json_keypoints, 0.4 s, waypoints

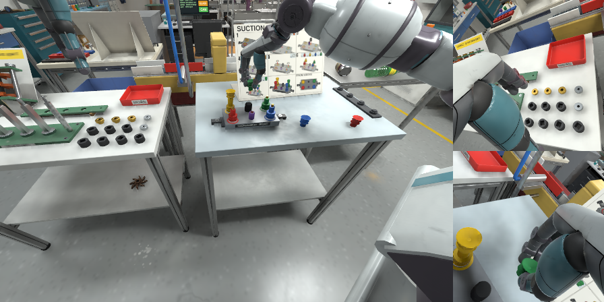R 678 -518 116, 1 -1 -100, 100 -2 1, 13, tips 21 39 152, 33 72 154, 9 73 153. L 768 -45 265, 0 0 -100, -100 0 0, 119, tips 22 14 152, 30 -130 154, 6 -130 154. Base. Camera 240 -51 378, 55 -44 -71, -62 -78 0
{"right": {"points": [676.2, -517.2, 236.4, 661.0, -517.8, 116.2, 694.3, -518.6, 116.6], "thumb": [20.5, 38.9, 152.4], "index": [33.2, 72.0, 154.5], "middle": [9.3, 73.1, 153.3]}, "left": {"points": [768.1, -44.9, 385.0, 698.5, -45.0, 265.1, 837.5, -45.1, 264.9], "thumb": [21.5, 13.5, 151.9], "index": [29.9, -129.7, 153.6], "middle": [5.8, -130.2, 154.5]}, "base": [0.0, 0.0, 0.000]}

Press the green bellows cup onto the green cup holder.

{"right": {"points": [608.0, -533.6, 248.8, 597.8, -532.8, 128.8, 618.2, -534.1, 128.8], "thumb": [23.7, 61.7, 145.2], "index": [30.8, 58.1, 149.4], "middle": [7.7, 64.6, 149.4]}, "left": {"points": [768.1, -45.1, 384.9, 698.5, -45.1, 265.0, 837.5, -45.2, 264.9]}}
